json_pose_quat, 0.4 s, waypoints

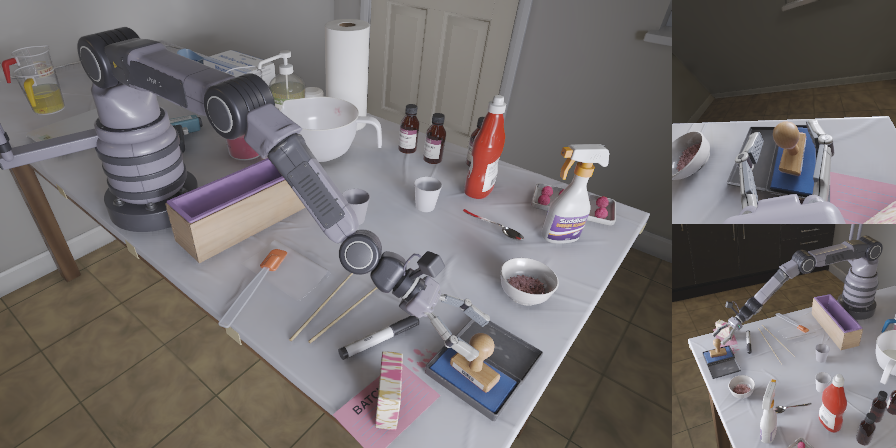R 726 259 101, 78 45 -43, 50 -87 0, 56. Camera 983 -146 633, -66 44 -61, 55 83 0
{"arm": {"position": [0.726, 0.259, 0.101], "rotation": [0.138, -0.817, -0.216, -0.516], "gripper": 0.056}}

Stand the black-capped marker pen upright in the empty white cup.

{"arm": {"position": [0.679, 0.227, 0.139], "rotation": [0.182, -0.796, -0.305, -0.490], "gripper": 0.037}}
